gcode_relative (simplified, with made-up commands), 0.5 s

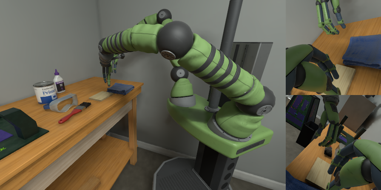R 462 -503 1116, 16 17 -97, 67 70 23, 41, tips 15 13 147, 23 68 144, 6 69 144. L 533 -315 1086, 1 -10 -100, -7 99 -10, 41, tips 15 -12 146, 23 -69 144, 6 -69 144. Camera 639 517 1324, -35 -86 -37, -93 38 1

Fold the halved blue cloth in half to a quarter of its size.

T1 G91 G1 X27.8 Y26.3 Z-74.7 A-10.4 B9.8 C-0.9 S34.9
T1 M100 (thumb) -0.2 -0.2 -0.9
T1 M100 (index) 0.0 0.5 0.3
T1 M100 (middle) 0.0 -2.2 0.1
T2 G91 G1 X0.0 Y0.0 Z0.0 A0.0 B0.0 C0.0 S41.2
